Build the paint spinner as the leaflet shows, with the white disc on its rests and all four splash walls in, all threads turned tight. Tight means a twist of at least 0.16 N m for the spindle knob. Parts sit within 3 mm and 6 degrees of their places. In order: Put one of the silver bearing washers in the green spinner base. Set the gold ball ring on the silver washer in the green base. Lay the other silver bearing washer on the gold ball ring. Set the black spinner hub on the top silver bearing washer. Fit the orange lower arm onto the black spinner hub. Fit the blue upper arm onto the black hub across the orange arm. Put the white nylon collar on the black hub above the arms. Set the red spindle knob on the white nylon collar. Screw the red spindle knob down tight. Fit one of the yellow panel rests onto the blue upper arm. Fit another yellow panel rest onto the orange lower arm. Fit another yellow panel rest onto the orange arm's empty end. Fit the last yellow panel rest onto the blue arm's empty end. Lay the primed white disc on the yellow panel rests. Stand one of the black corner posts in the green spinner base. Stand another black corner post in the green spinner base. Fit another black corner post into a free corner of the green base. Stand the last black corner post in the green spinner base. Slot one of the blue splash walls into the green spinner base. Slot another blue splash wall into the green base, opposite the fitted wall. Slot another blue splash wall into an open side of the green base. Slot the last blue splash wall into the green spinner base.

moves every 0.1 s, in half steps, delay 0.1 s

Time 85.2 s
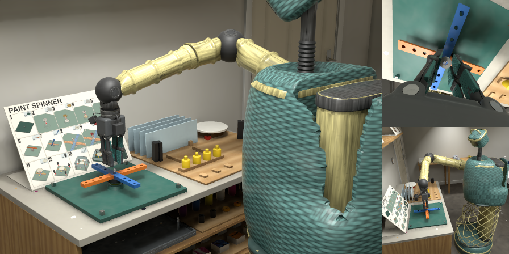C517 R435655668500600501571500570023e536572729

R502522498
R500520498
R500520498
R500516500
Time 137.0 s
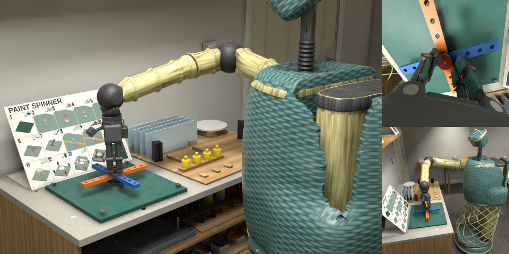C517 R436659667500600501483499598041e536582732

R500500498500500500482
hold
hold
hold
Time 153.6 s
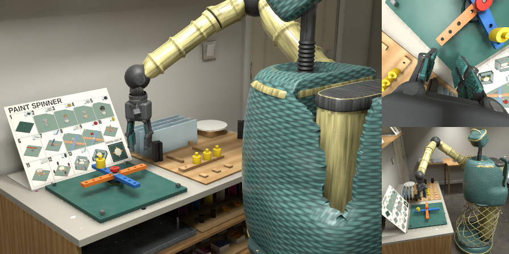C517 R458650698499600501404499527046e559530721

R623512553
R622514556
R617518552
R602520546
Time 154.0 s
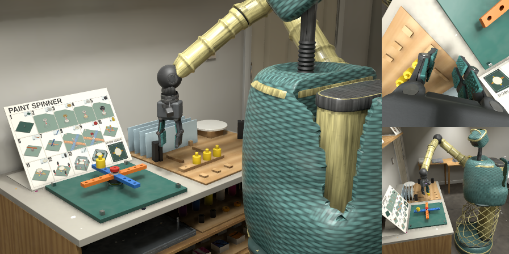C517 R485653710499600501404499527046e582526729

R585524538
R556524525500498498500
R532522514
R513516506500500498500
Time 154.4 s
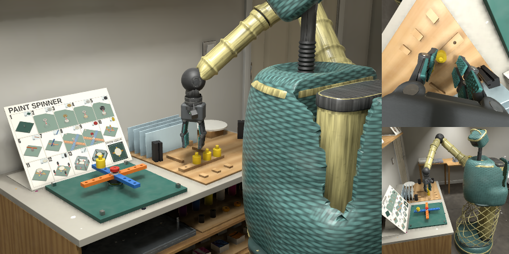C517 R503657718499600500404499527046e598527734

hold
hold
R500498500
R498498500
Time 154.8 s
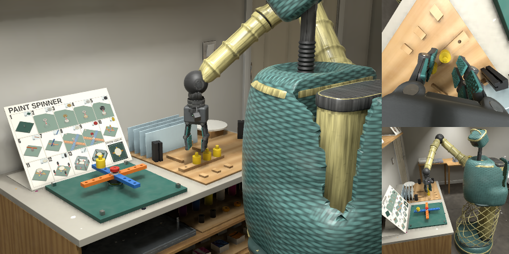C517 R505659719500600500404500527046e598528735

hold
hold
hold
R500510500
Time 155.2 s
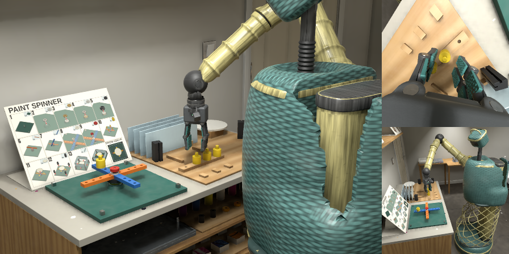C517 R504659719500600500404500527046e598528735

R500520500
R500528500
R500530500
R502532500
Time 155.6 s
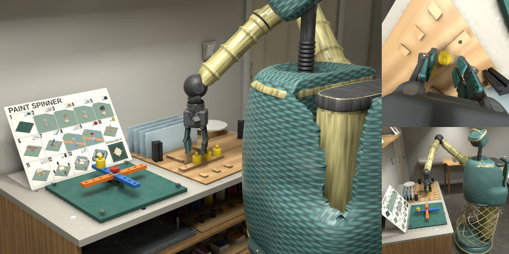C517 R504664719500600500404500527046e596529735

R500532500
R500524500
R500516498
R500508498
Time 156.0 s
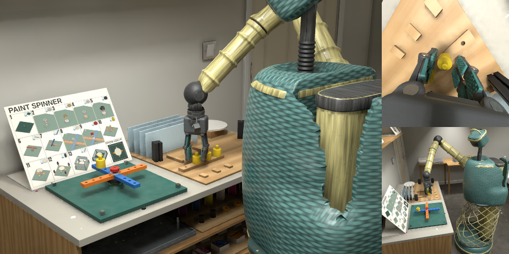C517 R505670719500600500404500527046e593532737

hold
hold
R500500500500500500477
hold
hold
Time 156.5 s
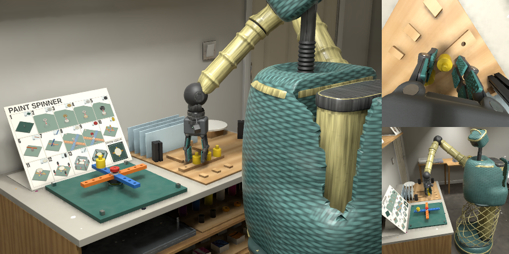C517 R505671719500600500404500527046e592532737

R500498500
hold
hold
R500482500
R496464499500500500490
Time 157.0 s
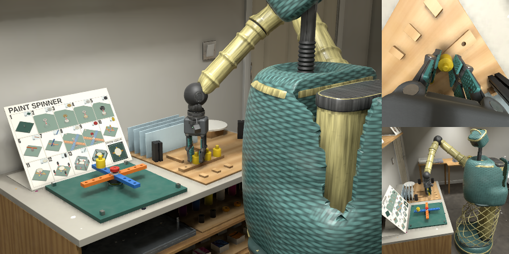C517 R505671719500600500404500527029e592532737

R482454486
R464458468
R439464449
R419468433
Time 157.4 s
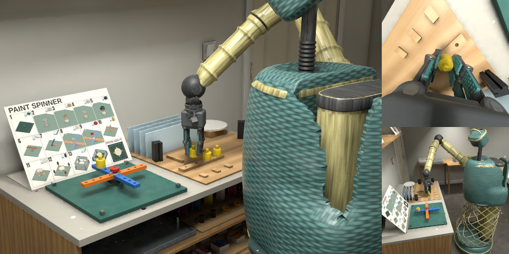C517 R501662716500600500404500527029e592529734

R410472424
R406476421
R403478419
R401478415
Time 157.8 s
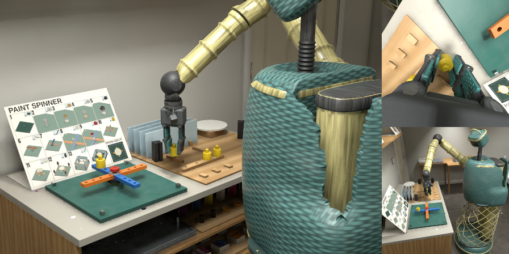C517 R482656701501600500404500527029e575526726

R401478415
R401480417
R401480417
R401480417
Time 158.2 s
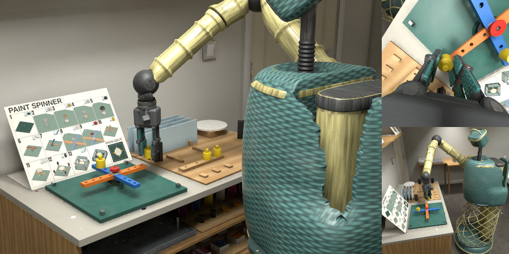C517 R461652683501600500404501527029e555527715

R401480417
R401480419
R401486419
R406494421
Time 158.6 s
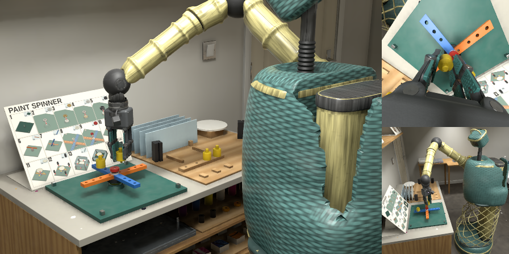C517 R440647665501600500404501527029e538531703

R419510431e431550462
R435522446e441558479
R460532469e460544487
R482530486
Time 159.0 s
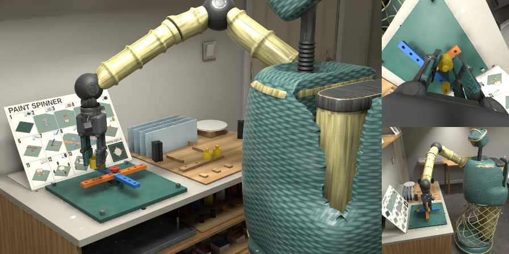C517 R422649650501600500404501527029e522541693

R496518497
hold
hold
hold
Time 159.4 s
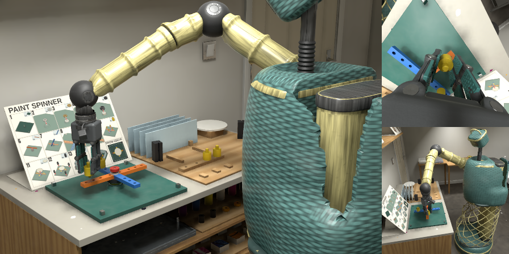C517 R419653648500600500404500527029e519544692

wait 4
R502500502
hold
R500500498
hold
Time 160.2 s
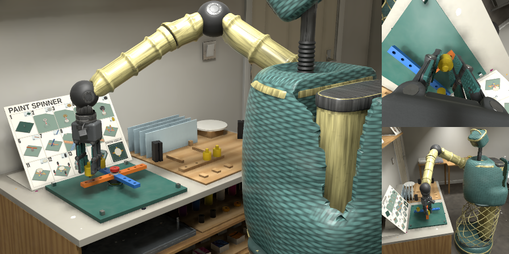C517 R420653648500600500404500527029e520544692

hold
hold
R504502514502500500500
R507508523
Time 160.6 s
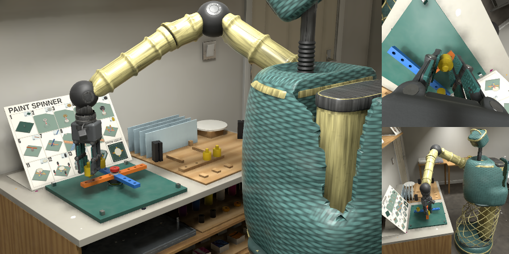C517 R419653648500600500404500527029e519544692

R509514521
R506518515
R503518508502500502500
R502516502
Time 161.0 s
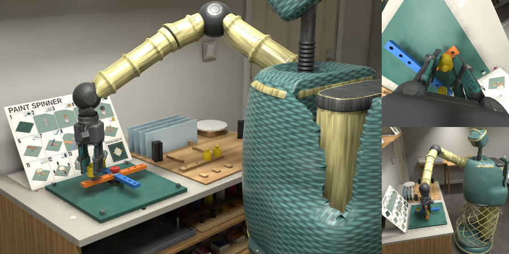C517 R421656652500600501404500527029e520545694

R502514500
R500512500
R500512500
R500512498
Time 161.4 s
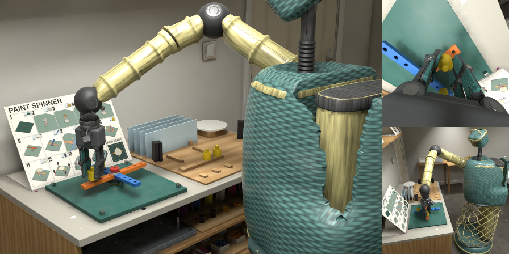C517 R421659653499600502404499527029e520546694

hold
hold
hold
R498500500498500500517
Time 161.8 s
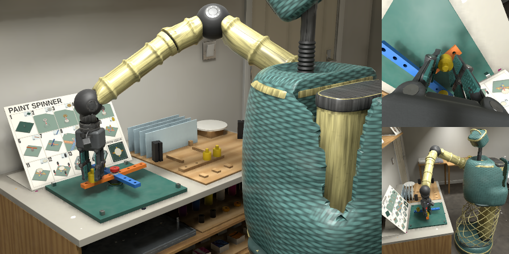C517 R421660653499600502404499527029e519546694

hold
hold
hold
hold
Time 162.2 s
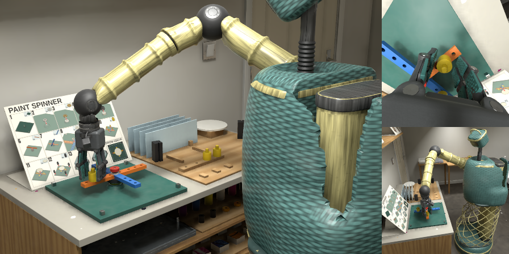C517 R421660653500600501404499527046e519547694

hold
R500484500
R500468500
R500454500
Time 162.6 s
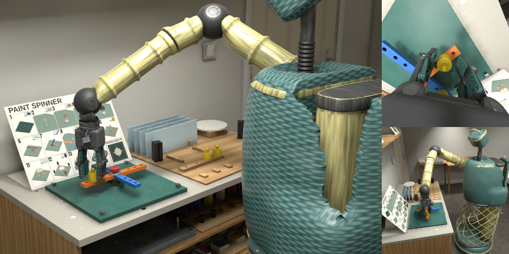C517 R421658653499600501404499527046e519546695

R504452501
R522458517500502500500
R547466537500504500500
R574480559500504500500
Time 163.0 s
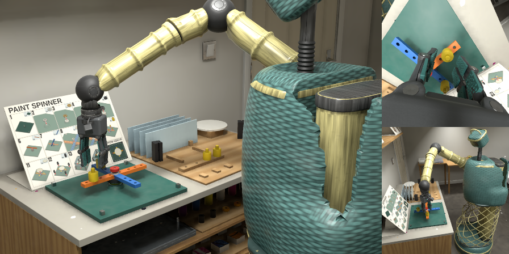C517 R424649655499600501404499528046e524541696

R592492575500506498500
R601502584500508498500
R601506586500508498500
R603508586500508498500
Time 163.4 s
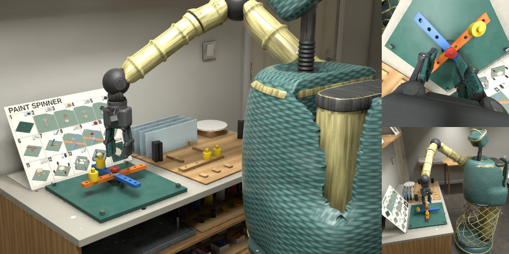C517 R443648671499600501405499532046e540533708

R603508584500508498500
R603508584500506498500
R603508584500506498500
R603508586500508498500
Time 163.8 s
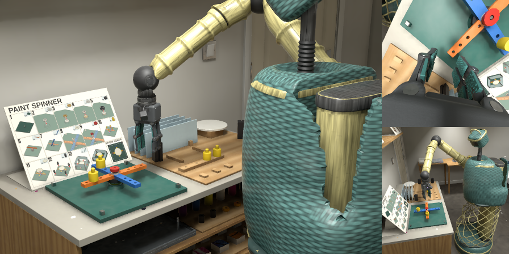C517 R466649690499600501407499537046e560528720

R603508586500508498500
R603510584500508498500
R603510584500508498500
R601508586500508500500
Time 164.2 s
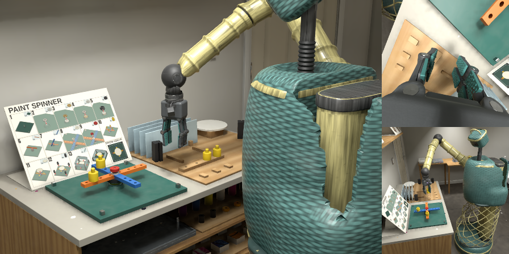C517 R488651708499600500410499543046e583527730

R601508586500508498500
R601512584502506498500
R597514583502506498500
R587518572500506498500
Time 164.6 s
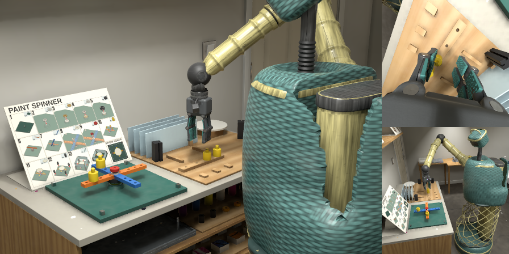C517 R510654726499600500412499547046e607528736

R572520560500506498500
R547524541502504498500
R527522523502504498500
R511514511
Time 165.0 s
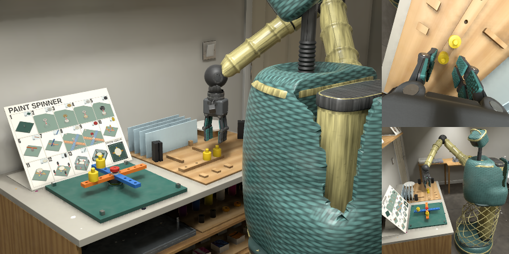C517 R524658737499600500414500551046e622532739

hold
hold
hold
R498500498
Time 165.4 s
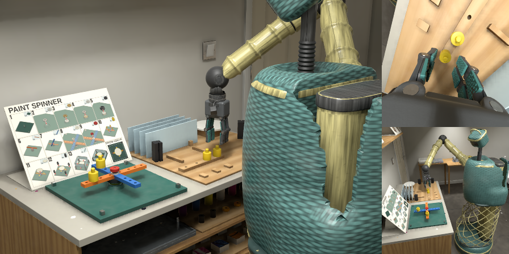C517 R525659738500600500414500552046e623533740

hold
hold
hold
R500510500
R500522500
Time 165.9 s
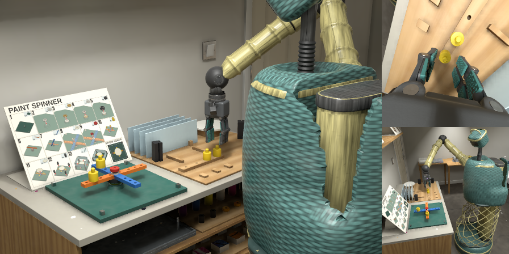C517 R525659738500600500414500552046e623533740

R500530500
R500532500
R500532498
R500530498
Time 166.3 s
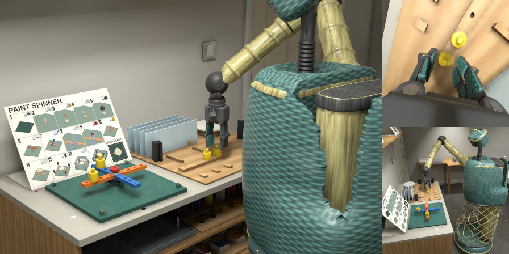C517 R525665738500600500414500551046e620535741

R500524500
R500516500
R500508498
hold
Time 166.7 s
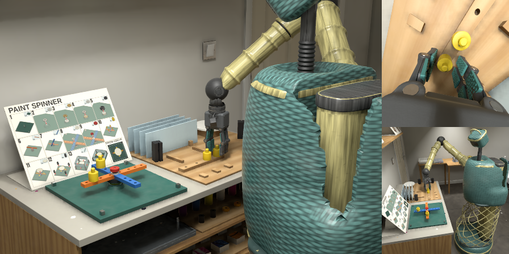C517 R525671738500600500414500552046e617537743

R500500500
R500500500500500500477
hold
hold
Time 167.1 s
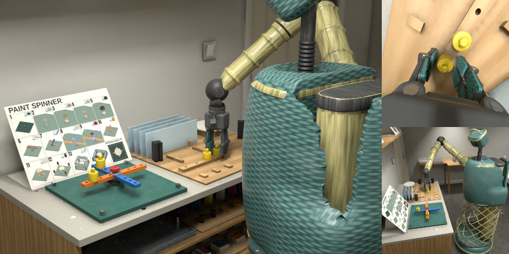C517 R525671738500600500414500551045e617537743

hold
R500498500
hold
R500498500500500500490
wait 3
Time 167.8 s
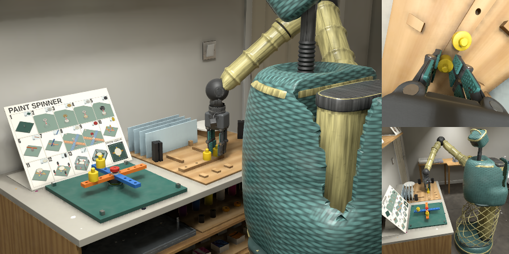C517 R525671738500600500414500551029e617537743

hold
hold
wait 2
R500482498
R498462498
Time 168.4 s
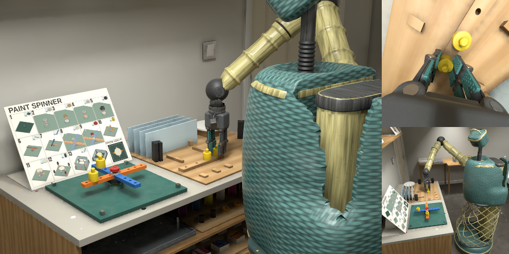C517 R525671738500600500414500551029e617537743

R493444495e523482489
R484434486e514478484
R458432467e485470478
R433436444e450466474
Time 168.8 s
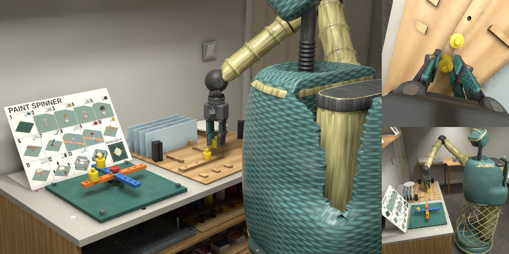C517 R523660737500600500414500551029e621533740

R410452426e418468474
R401472419e400474474
R397488418e390484473
R397494416e390490471
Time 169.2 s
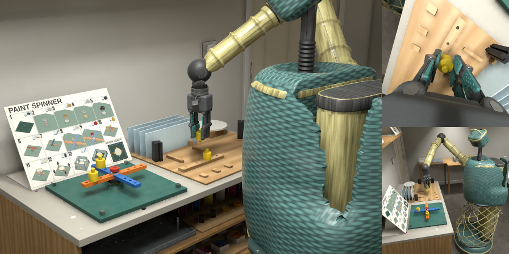C517 R506650723501600500414500552029e605526734

R397496414e389494467
R395496412e389500463
R395496414e392504461
R395498414e394508457
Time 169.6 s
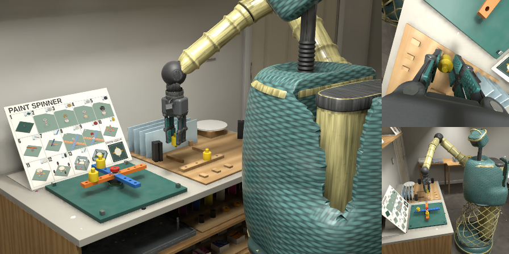C517 R483649704501600500414501551029e580524727

R395500414e396512454
R399502418
R411506428
R426512441
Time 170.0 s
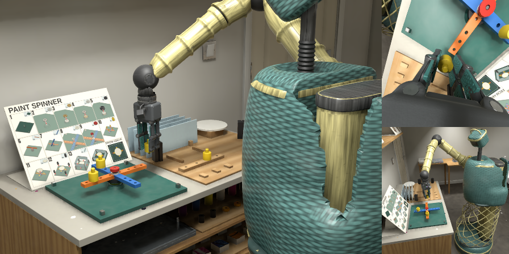C517 R461648686501600500414501551029e558527716

R449518460
R471522477
R489514491500500502500
R498504498
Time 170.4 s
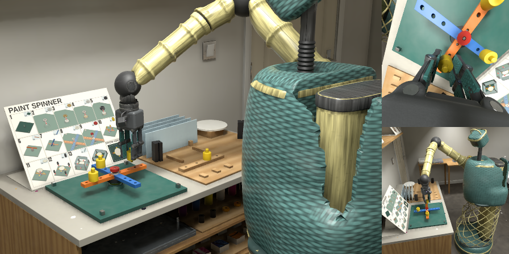C517 R449652676500600500414500551029e545530710

hold
hold
hold
hold
hold
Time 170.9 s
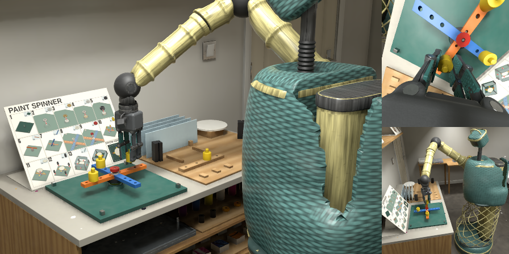C517 R449653676500600500414500551029e545531710

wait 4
R508504513502500500500
R513510527
R513516525502500502500
R510518517
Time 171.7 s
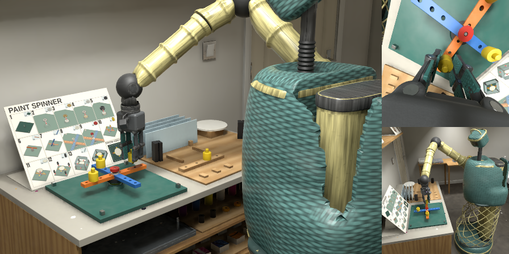C517 R451654679500600501414499551029e546531711

R505518507502500500500
R500514502
R500514500
R500512500
